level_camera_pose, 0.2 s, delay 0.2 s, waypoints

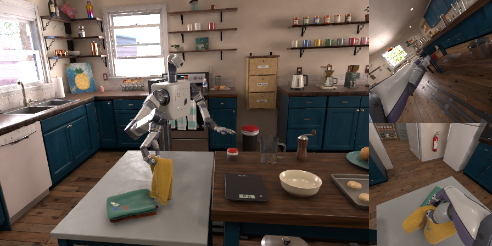R -150 465 1045, 36 86 -36, -82 10 -57, 0, tips 15 40 124, 20 54 125, 4 55 125, -12 49 122, -28 51 109. L 312 710 1988, 34 87 -37, -66 50 56, 29, tips 56 -104 74, 27 -143 97, 5 -154 102, -18 -145 97, -40 -123 85. Base. Camera 1481, -1 27 96, 100 4 0
R463616511536586464418510443000t500500500i500500500m500500500r500500500l500500500 L578678747534587463434550556029t500500500i500500500m500500500r500500500l500500500 B500500500

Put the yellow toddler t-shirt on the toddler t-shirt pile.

R455617509540585467418517445000t502516494i500491497m500496498l500501500 L578678747534587463434550556030t501501500m500501500
